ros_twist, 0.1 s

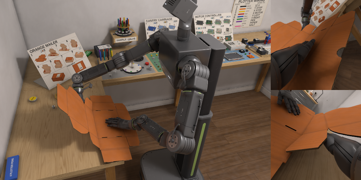R 604 -114 863, 1 18 -98, 8 98 18, 24, tips 43 88 63, 23 121 81, 3 129 85, -15 121 82, -34 105 70. L 397 34 808, 34 -21 -92, -75 53 -40, 28, tips 47 -87 63, 22 -123 78, 3 -133 80, -15 -126 76, -34 -105 69. Base. Camera 522 986 1769, -18 -80 -57, -98 22 1

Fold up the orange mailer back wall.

right_twist: {linear: {x: -0.001, y: -0.003, z: 0.004}, angular: {x: 0.02, y: -0.02, z: 0.04}}
right_gripper: {position: 0.025}
right_thumb: {thumb_x: 0.000, thumb_y: 0.000, thumb_z: 0.000}
right_index: {index_x: 0.000, index_y: 0.000, index_z: 0.000}
right_middle: {middle_x: 0.000, middle_y: 0.000, middle_z: 0.000}
right_ring: {ring_x: 0.000, ring_y: 0.000, ring_z: 0.000}
right_little: {little_x: 0.000, little_y: 0.000, little_z: 0.000}
left_twist: {linear: {x: 0.000, y: 0.000, z: 0.000}, angular: {x: 0.00, y: 0.00, z: 0.00}}
left_gripper: {position: 0.013}
left_thumb: {thumb_x: 0.000, thumb_y: 0.000, thumb_z: 0.000}
left_index: {index_x: 0.012, index_y: 0.001, index_z: 0.002}
left_middle: {middle_x: 0.000, middle_y: 0.000, middle_z: 0.000}
left_ring: {ring_x: 0.000, ring_y: 0.020, ring_z: 0.015}
left_little: {little_x: -0.007, little_y: 0.003, little_z: 0.015}
cmd_vel: {linear: {x: 0.000, y: 0.000}, angular: {z: 0.00}}
